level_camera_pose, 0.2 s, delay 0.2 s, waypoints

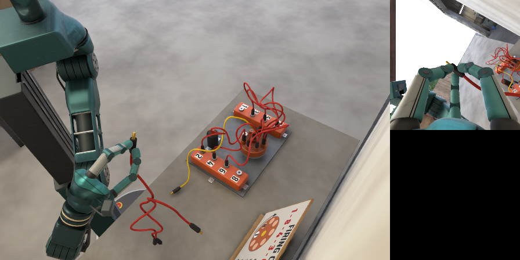R -188 523 389, 61 -15 78, 2 98 18, 12, tips 0 -12 152, 13 8 152, -13 7 152. Base. Camera 1180, -6 77 64, 100 8 0
R453631347561485578502598518012t500500500i500500500m500500500 B500500500

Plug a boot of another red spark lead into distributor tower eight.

R453631347562485577502598518000i488495494m511495494
